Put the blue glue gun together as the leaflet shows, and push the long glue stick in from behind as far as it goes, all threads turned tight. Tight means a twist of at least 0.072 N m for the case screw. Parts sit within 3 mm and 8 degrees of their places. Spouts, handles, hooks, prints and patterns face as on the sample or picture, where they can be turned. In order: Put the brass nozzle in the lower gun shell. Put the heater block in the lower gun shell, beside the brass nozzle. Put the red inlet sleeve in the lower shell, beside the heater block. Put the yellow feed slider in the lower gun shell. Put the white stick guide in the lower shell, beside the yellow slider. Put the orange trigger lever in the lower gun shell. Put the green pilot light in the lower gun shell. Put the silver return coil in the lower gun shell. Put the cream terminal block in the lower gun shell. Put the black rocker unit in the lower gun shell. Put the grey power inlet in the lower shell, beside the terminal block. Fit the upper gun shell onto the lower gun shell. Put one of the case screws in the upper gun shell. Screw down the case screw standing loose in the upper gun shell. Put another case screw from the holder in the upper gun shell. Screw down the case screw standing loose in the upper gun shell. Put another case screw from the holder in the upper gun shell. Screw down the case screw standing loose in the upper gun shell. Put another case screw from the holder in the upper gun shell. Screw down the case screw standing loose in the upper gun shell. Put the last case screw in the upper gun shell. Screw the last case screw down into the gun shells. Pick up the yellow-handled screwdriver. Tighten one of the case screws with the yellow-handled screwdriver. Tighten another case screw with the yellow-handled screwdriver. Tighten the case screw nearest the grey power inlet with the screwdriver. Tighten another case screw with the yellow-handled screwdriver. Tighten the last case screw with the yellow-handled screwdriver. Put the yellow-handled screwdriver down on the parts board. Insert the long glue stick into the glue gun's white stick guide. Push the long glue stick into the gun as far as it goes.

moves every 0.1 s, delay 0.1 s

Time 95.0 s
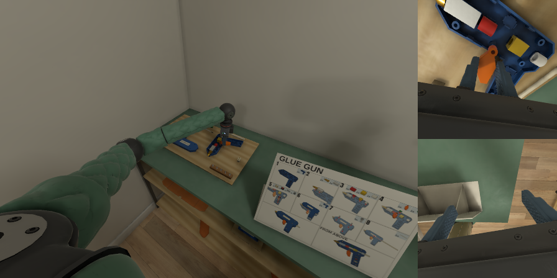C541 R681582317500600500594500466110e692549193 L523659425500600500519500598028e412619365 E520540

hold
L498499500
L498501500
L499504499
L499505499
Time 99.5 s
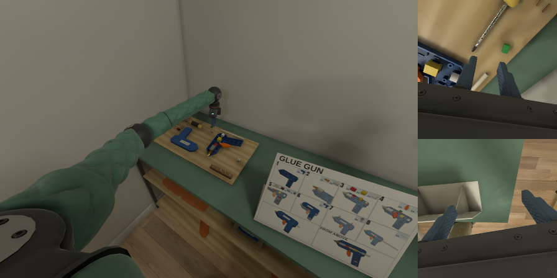C541 R681581317500600500594500466110e692549192 L506655470500600499519501598035e423605374 E520540

L494499511e517495504
hold
hold
hold
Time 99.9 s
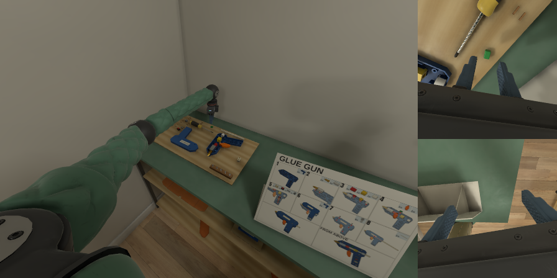C541 R681582317500600500594500466110e692549192 L504655477500600500519501598035e426602375 E520540

L500507499500499500486
L500516499
L499520499
L498518500
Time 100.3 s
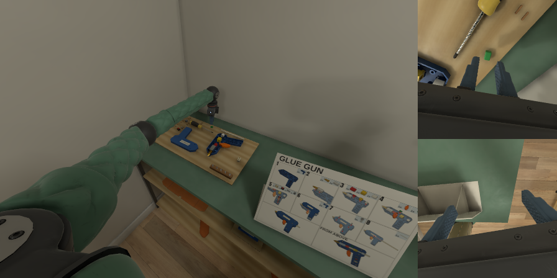C541 R681582317500600500594500466110e692549192 L504659477500600499518501598021e427604375 E520540

L498514499501499499500
L499510499
L498504499500500500500
hold
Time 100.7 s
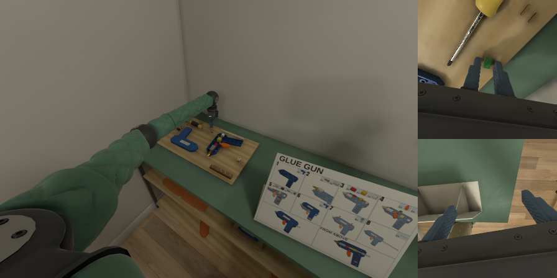C541 R681582317500600500594500466110e692549192 L504666477500600500517500598021e428607374 E520540

hold
hold
L499499499500500500487
hold
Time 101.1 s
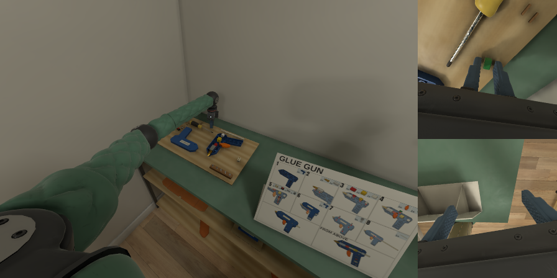C541 R681582317500600500594500466110e692549192 L504666477500600500518500598021e428607374 E520540

hold
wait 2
L499498499500500499497
L499498499500500499497
L499499499500500500497
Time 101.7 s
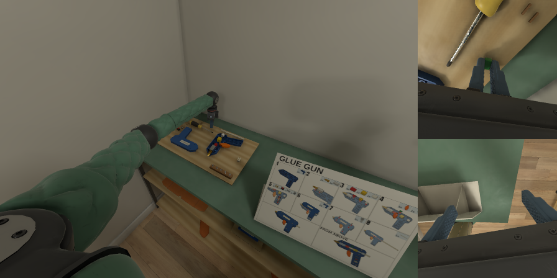C541 R681582317500600500594500466110e692549192 L504666477500600500518500598011e428607374 E520540

L499499499500500500497
L499496499500500500497
L498487499500500500497
L499476499500500500497
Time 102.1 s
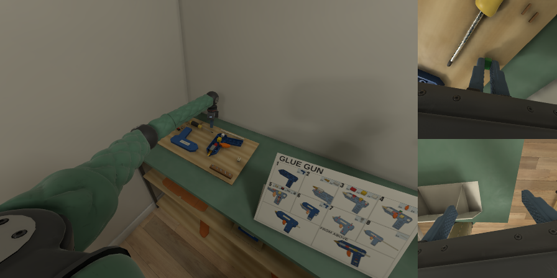C541 R681582317500600500594500466110e692549192 L504665476500600500518500598011e428607374 E520540

L499471496501501500497e503488505
L500472492500504500497e500489503
L499481490500510500497e500494502
L500490489500516500497e501498501
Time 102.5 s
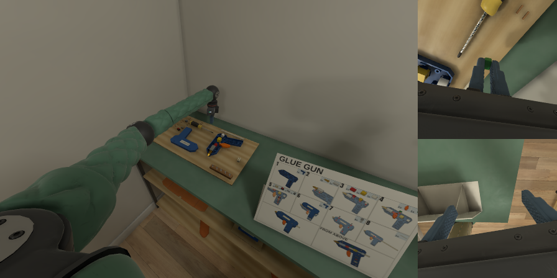C541 R681582317500600500594500466110e692549192 L504655475500600500522500598011e425603375 E520540

L499495488500519500497e500500500
L500497486499519499497e499501499
L500499484499519499497e498501499
L500499484500519500497
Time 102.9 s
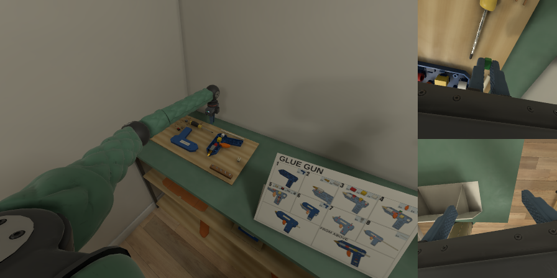C541 R681582317500600500594500466110e692549192 L504653469500600500548500588011e420603374 E520540

L500498484500519500497
L500499484500519500497
L500500484500518500497
L500499484500518500497
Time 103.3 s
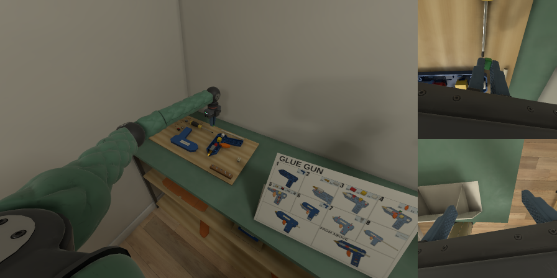C541 R681582317500600500594500466110e692549192 L505653463500600500571500571011e415604373 E520540

L500499484499519500497
L500499484499519500497
L500499485500519499497
L500498485500519499497e497498500
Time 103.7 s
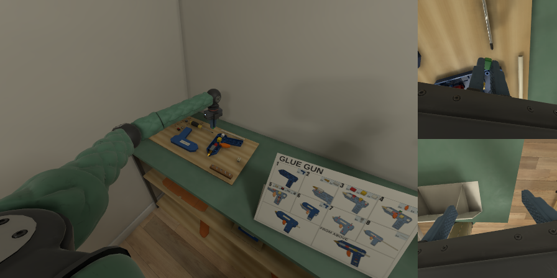C541 R681582317500600500594500466110e692549192 L506653456500600500588500548011e411604372 E520540

L500498484500519500500e498497501
L500498484500519500497
L500499484500518500497
L500500484500519500497
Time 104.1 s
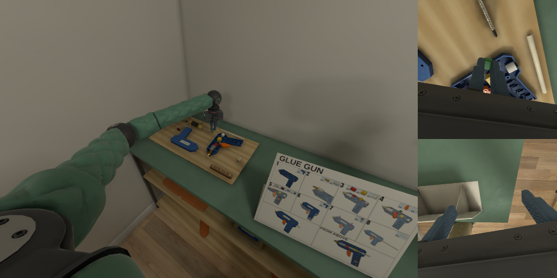C541 R681582317500600500594500466110e692549193 L506653450500600500598500522011e407603371 E520540

L500499484499519500497
L500498484499519500497
L500498484500519500497
L500499484500519500497
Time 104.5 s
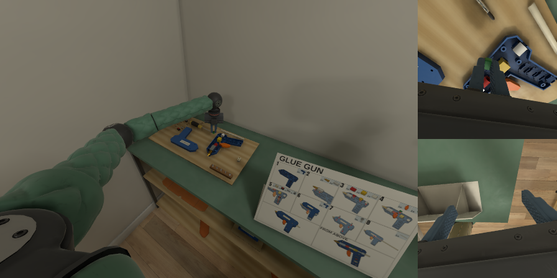C541 R681582317500600500594500466110e692549193 L507653443500600500600500493011e403603370 E520540

L500499485500519500497
L500500485500519500497e500497501
L500500485500519499497
L499501486499517499497
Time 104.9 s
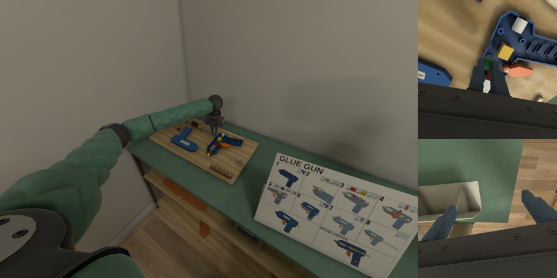C541 R681582317500600500594500466110e692549193 L507654437500600500594501465011e400602369 E520540

L499509490499511500497
L499514495500505500500
L499513498
L499508499
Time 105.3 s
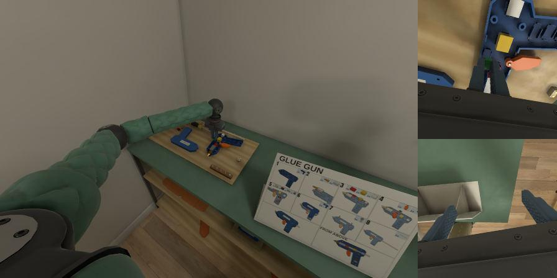C541 R681582317500600500594500466110e692549193 L507658433500600500588500452011e398603368 E520540

hold
L499500499
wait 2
L499500500
L499502500
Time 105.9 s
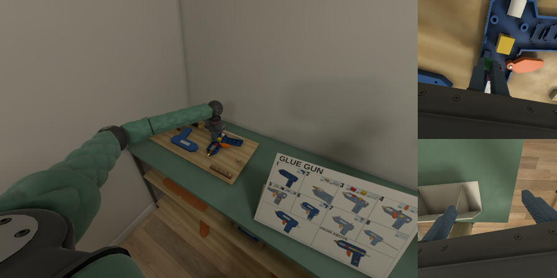C541 R681582317500600500594500466110e692549193 L507660433500600500588500453011e398604368 E520540

L499504501
L499504501500499500500
L499504501
L499504500
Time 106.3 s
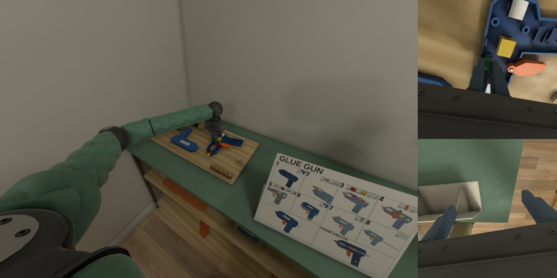C541 R681582317500600500594500466110e692549193 L507662434500600500588500453011e399605368 E520540

L499504499
L499504499
L499503500
L499499499
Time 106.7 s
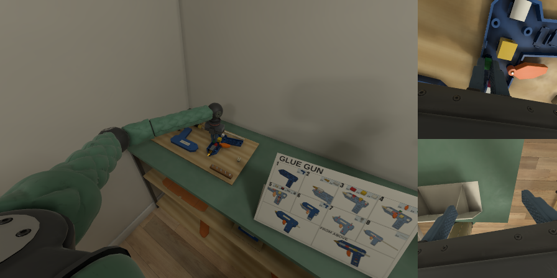C541 R681582317500600500594500466110e692549193 L508664434500600500588500453011e399606368 E520540

hold
hold
hold
hold
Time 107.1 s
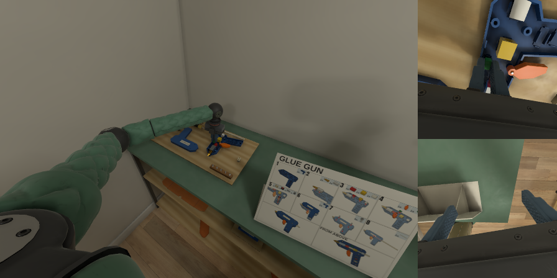C541 R681582317500600500594500466110e692549193 L508664434500600500588500453011e399606368 E520540

hold
L498499500
L498501500
L498502501
hold
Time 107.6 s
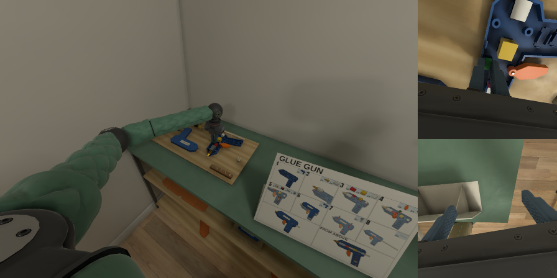C541 R681582317500600500594500466110e692549193 L507664434500600500588500453011e399606368 E520540

hold
L499500499500500500507
hold
hold
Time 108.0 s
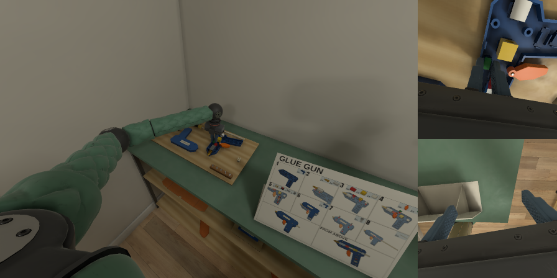C541 R681582317500600500594500466110e692549193 L507664434500600500588500453018e399606368 E520540

hold
hold
hold
L498498499
L498489499
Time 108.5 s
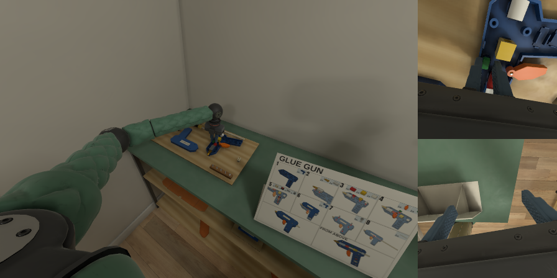C541 R681582317500600500594500466110e692549193 L507664434500600500588500453018e400606368 E520540

L498479500
L495472503501498500500
L491474505500495500500
L485483509500490500500
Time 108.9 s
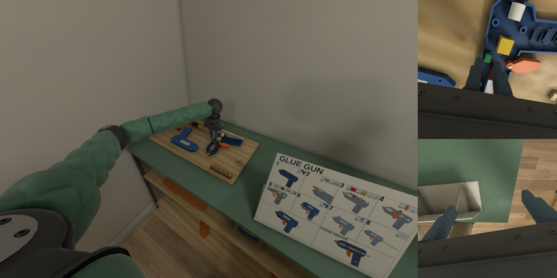C541 R681582317500600500594500466110e692549193 L506656435500600500589500455018e398604368 E520540

L481493512500485500503
L478498515500482500500
L475500517500482499505
L475501517500482500500e497499499
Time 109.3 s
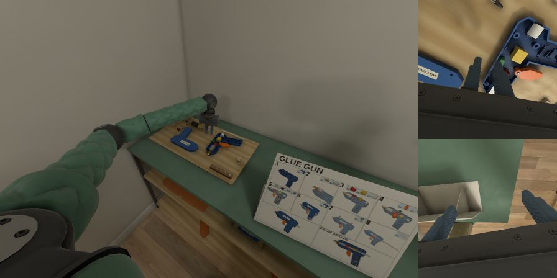C541 R681582317500600500594500466110e692549193 L498653441500600500597500476023e395602368 E520540

L475500517500482500500e498498500
L476500516500482500500e500499500
L475501516500482500500
L475500517501482500500
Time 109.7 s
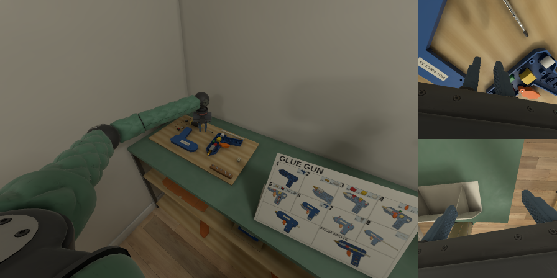C541 R681582317500600500594500466110e692549193 L488654448500600499600500503023e392602366 E520540

L475501517501482500504
L475500517500482500500
L476500516500483500505
L475500517500482500500
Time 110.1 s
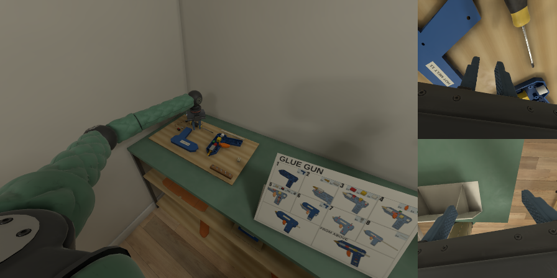C541 R681582317500600500594500466110e692549193 L478655456500600500596500529028e389602365 E520540

L475501517500482500500
L475501516500482500500
L475501516501482500503e504498503
L474500517501482500500
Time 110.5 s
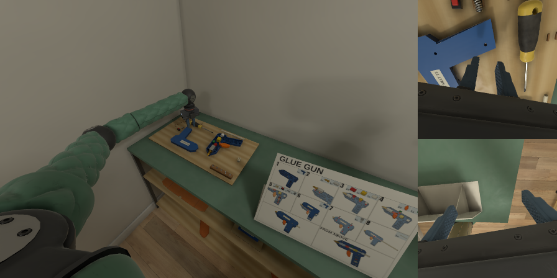C541 R681582317500600500594500466110e692549192 L468656463500600499584500554031e388602364 E520540

L475500517500482500500
L476500516500482500500
L476500516501483500503
L478500514501485500500
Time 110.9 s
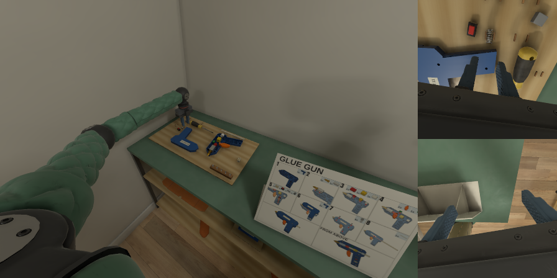C541 R681582317500600500594500466110e692549192 L457656471500600500567500574034e388601364 E520540

L481500512500487500500
L489500507500492500500
hold
hold
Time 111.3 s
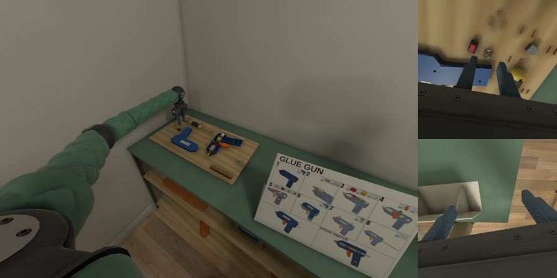C541 R681582317500600500594500466110e692549192 L451657475500600500554500584034e388601365 E520540

hold
L500506499500502500488
L500515499500503500487
L499520499
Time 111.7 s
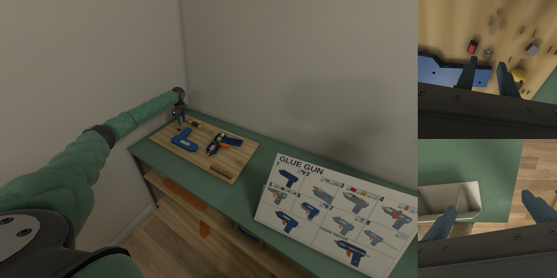C541 R681582317500600500594500466110e692549192 L452659475500600500556500583034e388601365 E520540

L499519499
L500514499
L499509499e510502504
L498504499
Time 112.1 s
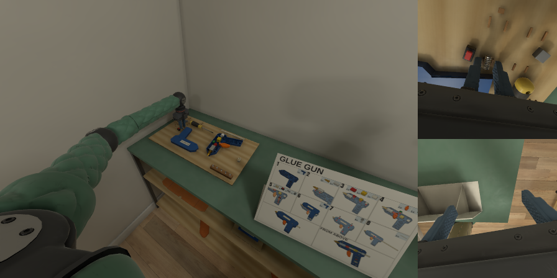C541 R681582317500600500594500466110e692549192 L452667475500600500557500582021e390604364 E520540

hold
hold
L499499500500500500488
hold
hold
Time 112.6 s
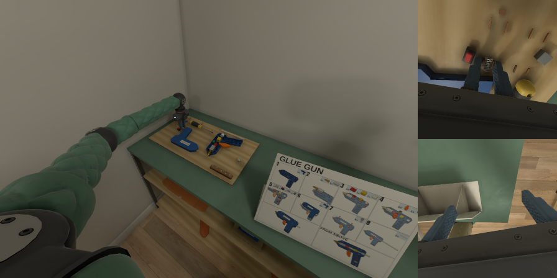C541 R681582317500600500594500466110e692549192 L451667475500600500557500582021e390604364 E520540

hold
L499498499
hold
L499499499500500500497
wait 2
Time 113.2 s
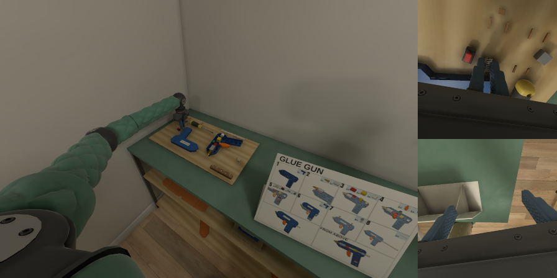C541 R681582317500600500594500466110e692549192 L451667475500600500557500582011e390604364 E520540

L499488499
L500477499
L502468498
L507467496500502499500
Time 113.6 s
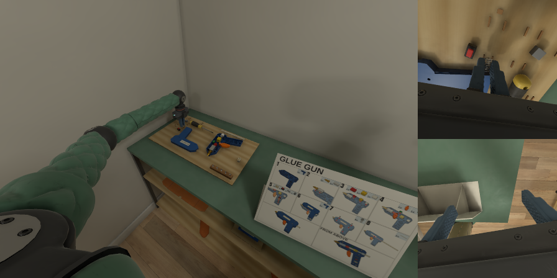C541 R681582317500600500594500466110e692549192 L452662475499600500557500582011e389602364 E520540

L515476492500508499500
L523488488500514500500
L529495485500518500500e513499507
L532498484500518500500
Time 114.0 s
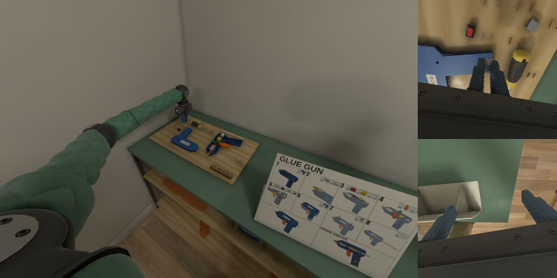C541 R681582317500600500594500466110e692549192 L460653471500600500568500573011e389600365 E520540

L532499483500518500500
L533499483500518500500
L533499483500518500500
L533499483500518500500
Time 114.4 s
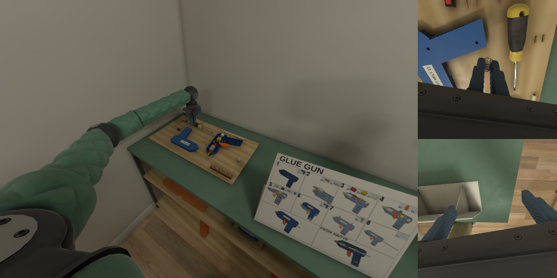C541 R681582317500600500594500466110e692549192 L474653465500600500585500553011e392600367 E520540

L532499483499518499500
L533499483499518499500e520502507
L532499484500517500500e521501507
L533499484500518500500e522502507
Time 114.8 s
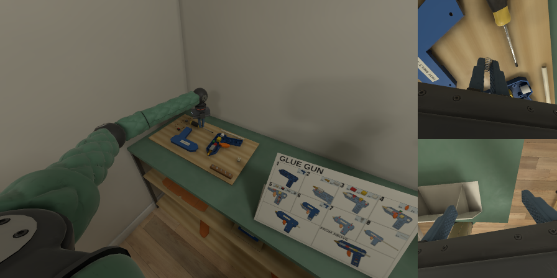C541 R681582317500600500594500466110e692549192 L488653458500600500596500528011e397601368 E520540

L534499483500518499500e523503507
L532499484500518499500
L532498484500518500500
L533499483500518500500
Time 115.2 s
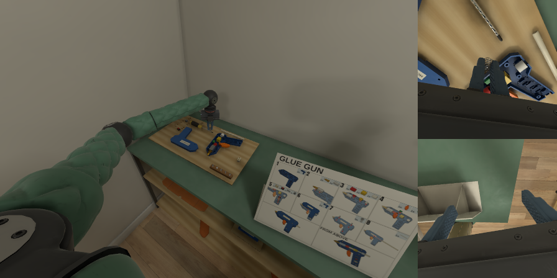C541 R681582317500600500594500466110e692549193 L503653451500600500600500502011e403602371 E520540

L533499483500518500500
L533499483500518500500
L531499484500517500500
L531499484500517499500e526499506
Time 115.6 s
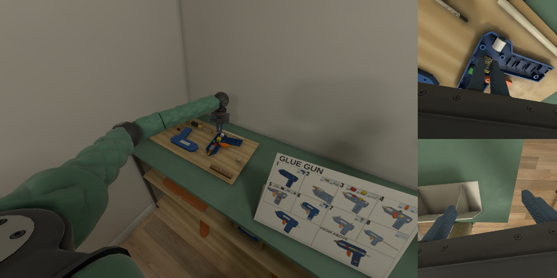C541 R681582317500600500594500466110e692549193 L518653444500600500597500475011e411603373 E520540

L529501485500516499500
L526505486500515500500
L515512491500509500500
L506516497
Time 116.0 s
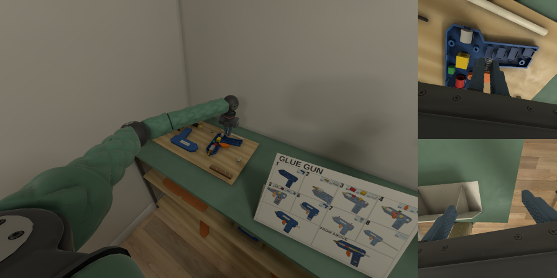C541 R681582317500600500594500466110e692549193 L529656438500600500589500454011e419603374 E520540

L499514499
L498508499
hold
hold
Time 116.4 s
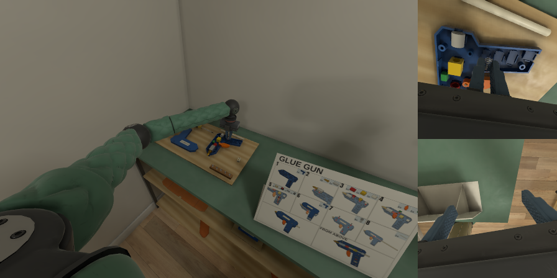C541 R681582317500600500594500466110e692549193 L530661438500600500588500453011e420606373 E520540

hold
hold
L498499500
L498501500
L497503501
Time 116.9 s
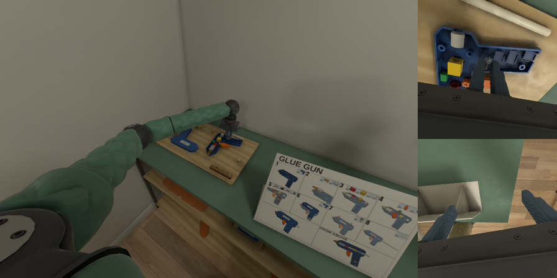C541 R681582317500600500594500466110e692549193 L530661438500600500588500453011e420606374 E520540

L497504501
L497504500
L498504499
L499504500
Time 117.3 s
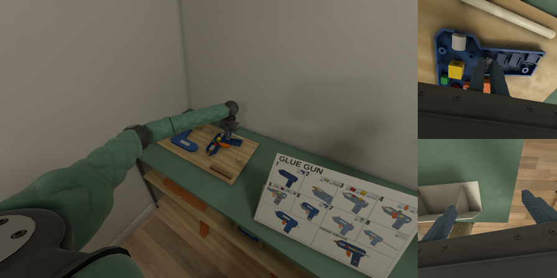C541 R681582317500600500594500466110e692549193 L529663439500600500588500453011e420607373 E520540

L499505500
L499504499
L499502499
L499499499
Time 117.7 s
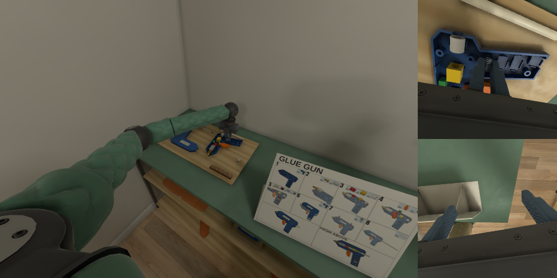C541 R681582317500600500594500466110e692549193 L529665439500600500588500453011e421608373 E520540

hold
hold
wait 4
L499498500
hold
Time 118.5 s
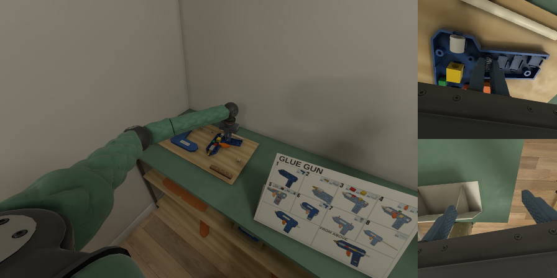C541 R681582317500600500594500466110e692549193 L529665439500600500588500453011e421608373 E520540

hold
hold
hold
L498498499
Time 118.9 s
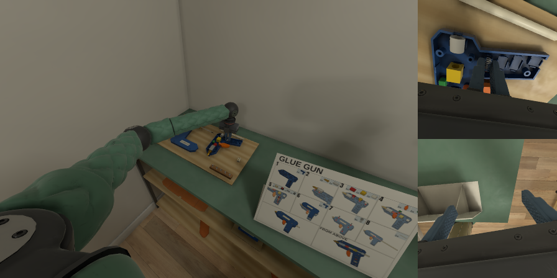C541 R681582317500600500594500466110e692549193 L529665439500600500588500453011e421607373 E520540

hold
L498498499
hold
L499498499
hold
L499498499500500500507
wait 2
